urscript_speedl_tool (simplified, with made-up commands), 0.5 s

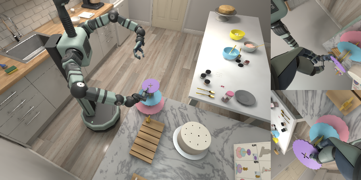R 62 775 608, 52 -14 84, 22 97 3, 0, tips 12 31 104, 18 43 105, 3 43 104, -11 40 102. L 22 666 846, 48 38 -79, 88 -19 44, 19, tips 13 -23 105, 18 -55 105, 4 -55 105, -11 -56 102. Base. Camera 1024, -3 79 62, 100 3 0

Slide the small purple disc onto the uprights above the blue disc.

right: speedl(in_tool([0.000, 0.016, 0.005, 0.02, 0.00, 0.00]), a=5)
right: rq_move(254)
right: set_thumb([0.002, 0.000, -0.001])
right: set_index([0.000, 0.000, 0.000])
right: set_middle([0.000, 0.000, 0.000])
right: set_ring([-0.001, -0.003, -0.001])
left: speedl(in_tool([0.000, 0.000, 0.000, 0.00, 0.00, 0.00]), a=5)
left: rq_move(192)
left: set_thumb([0.000, 0.000, 0.000])
left: set_index([0.000, 0.000, 0.000])
left: set_middle([0.000, 0.000, 0.000])
left: set_ring([0.000, 0.000, 0.000])
set_base([0.000, 0.000, 0.000])
